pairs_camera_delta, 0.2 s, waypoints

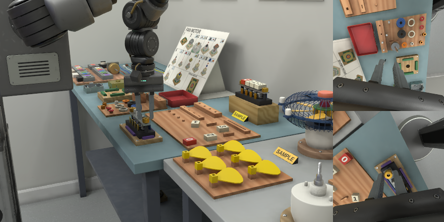R -62 11 1174, 3 96 28, -100 4 -3, 24. L -88 -247 1562, 3 96 28, -100 3 1, 24. Base. Camera 1274, -3 -96 -28

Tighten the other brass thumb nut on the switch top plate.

R: position x=+0 y=-3 z=-1 rotation rx=-0.9 ry=-26.4 rz=-7.7 | L: position x=+0 y=+0 z=+0 | base forward=+0 left=+0 turn_left=+0.0
